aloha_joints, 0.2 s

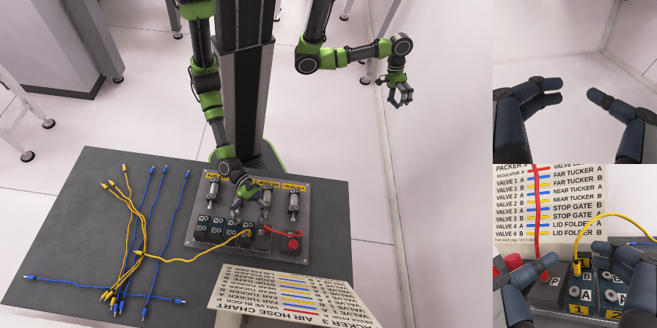R joints 4 -11 74 135 -33 -51, 566 -250 131, 93 -36 -3, -36 -93 2, 42, tips 0 -30 131, 12 29 131, -12 29 131. L joints 63 -9 120 20 -99 -74, 384 479 244, 87 -17 -47, -43 21 -88, 31, tips 0 24 129, 12 -24 130, -12 -24 130. Torso joints 780. Base. Camera 846 -403 1073, -46 21 -86, 38 92 2
[1.108, -0.155, 2.086, 0.353, -1.729, -1.286, 0.24, 0.000, 0.024, 0.129, 0.012, -0.024, 0.130, -0.012, -0.024, 0.130, 0.063, -0.197, 1.297, 2.362, -0.581, -0.886, 0.33, 0.000, -0.030, 0.131, 0.012, 0.029, 0.131, -0.012, 0.029, 0.131, 0.780, 0.000, 0.000, 0.000]

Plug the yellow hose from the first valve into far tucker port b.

[1.107, -0.155, 2.086, 0.353, -1.729, -1.285, 0.25, 0.000, 0.024, 0.130, 0.012, -0.024, 0.130, -0.012, -0.024, 0.130, -0.009, -0.327, 1.444, 2.456, -0.528, -0.959, 0.45, 0.000, -0.041, 0.141, 0.012, 0.040, 0.141, -0.012, 0.040, 0.141, 0.780, 0.000, 0.000, 0.000]
